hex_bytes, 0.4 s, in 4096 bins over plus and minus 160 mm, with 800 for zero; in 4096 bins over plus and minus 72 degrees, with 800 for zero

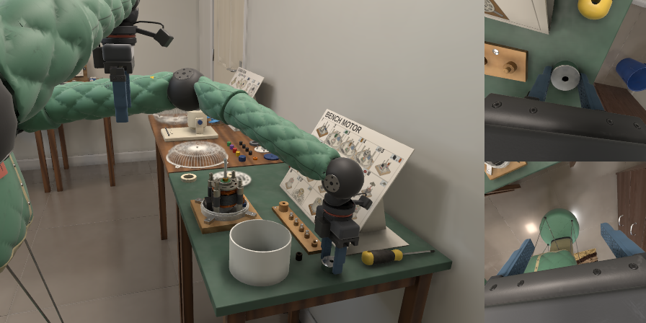R -224 171 732, 0 100 0, 22 0 -98, 110. L 219 521 748, 0 100 0, 30 0 -95, 43. Camera 540, 1 35 94, 100 -3 0

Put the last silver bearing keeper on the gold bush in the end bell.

8007FF8008008008000007B2777598800800800B29
